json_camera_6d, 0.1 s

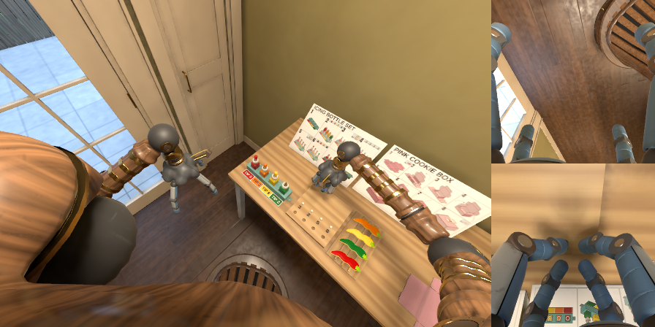R 409 111 952, 0 56 83, 3 -83 56, 28, tips 0 -24 179, 23 0 179, 0 24 178, -24 0 179. L -229 87 743, 0 56 83, 96 24 -16, 195, tips 0 110 179, 110 0 179, 0 -110 179, -110 0 179. Base. Camera 933, 0 -56 -83
{"right": {"position": [0.409, 0.111, 0.952], "rotation": [-1.000, -0.024, 0.015, 0.028, -0.826, 0.563], "gripper": 0.028, "thumb": [0.000, -0.024, 0.179], "index": [0.023, 0.000, 0.179], "middle": [0.000, 0.024, 0.178], "ring": [-0.024, 0.000, 0.179]}, "left": {"position": [-0.229, 0.087, 0.743], "rotation": [0.287, -0.792, 0.539, 0.958, 0.237, -0.163], "gripper": 0.195, "thumb": [0.000, 0.110, 0.179], "index": [0.110, 0.000, 0.179], "middle": [0.000, -0.110, 0.179], "ring": [-0.110, 0.000, 0.179]}, "base": [0.000, 0.000, 0.000]}

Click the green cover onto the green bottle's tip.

{"right": {"position": [0.427, 0.125, 0.964], "rotation": [-1.000, -0.022, 0.018, 0.028, -0.826, 0.563], "gripper": 0.028, "thumb": [0.000, -0.025, 0.179], "index": [0.023, -0.001, 0.179], "middle": [0.000, 0.025, 0.178], "ring": [-0.024, 0.000, 0.179]}, "left": {"position": [-0.229, 0.087, 0.743], "rotation": [0.287, -0.792, 0.538, 0.958, 0.237, -0.163], "gripper": 0.195, "thumb": [0.000, 0.110, 0.179], "index": [0.110, 0.000, 0.179], "middle": [0.000, -0.110, 0.179], "ring": [-0.110, 0.000, 0.179]}, "base": [0.000, 0.000, 0.000]}
